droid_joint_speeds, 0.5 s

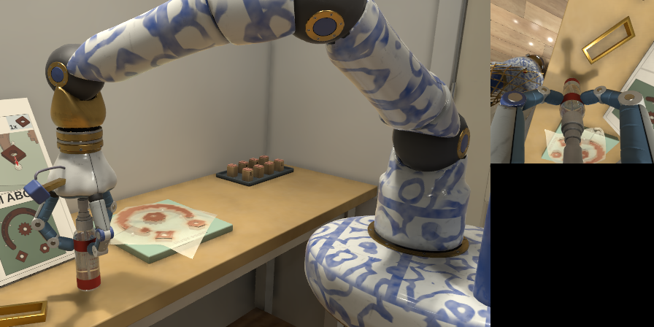R joints -75 53 -58 85 47 68 28, 466 337 80, 0 0 -100, 95 -32 1, 28, tips 0 -23 132, 20 10 132, -18 11 132. Torso joints 480. Base. Camera -24 780 383, 45 -85 -26, -88 -48 3

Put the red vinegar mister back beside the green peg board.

[0.12, -0.19, 0.06, 0.31, -0.12, -0.17, -0.85, 0.91, 0.000, 0.000, 0.000, 0.000, 0.000, 0.000, 0.000, 0.000, 0.000, 0.000, 0.000, 0.000, 0.000]
